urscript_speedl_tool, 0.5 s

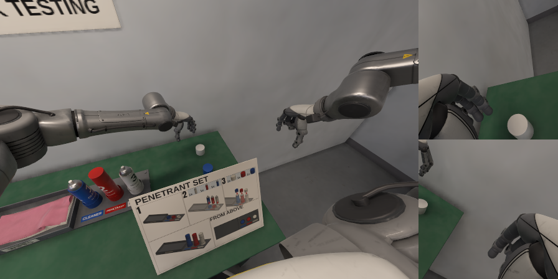R 270 362 392, 0 100 0, -26 0 97, 48, tips 11 7 134, 16 95 136, 7 47 80, -11 43 71. L -114 499 547, 0 100 -1, -63 -1 -78, 73, tips 11 -6 134, 25 -95 136, 6 -95 135, -11 -96 131. Base. Head -22 44. Camera 684, 0 70 72, 100 0 0

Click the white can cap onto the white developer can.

speedl(in_tool([0.000, 0.000, 0.000, 0.00, 0.00, 0.00]), a=5) # right
rq_move(138) # right
set_thumb([0.000, 0.000, 0.000]) # right
set_index([0.000, 0.000, 0.000]) # right
set_middle([0.000, 0.000, 0.000]) # right
set_ring([0.000, 0.000, 0.000]) # right
speedl(in_tool([0.031, -0.108, 0.129, 0.00, 0.00, 0.00]), a=5) # left
rq_move(76) # left
set_thumb([0.000, 0.000, 0.000]) # left
set_index([0.000, 0.000, 0.000]) # left
set_middle([0.000, 0.000, 0.000]) # left
set_ring([0.000, 0.000, 0.000]) # left
set_base([0.000, 0.000, 0.000])
set_head([0.00, 0.00])
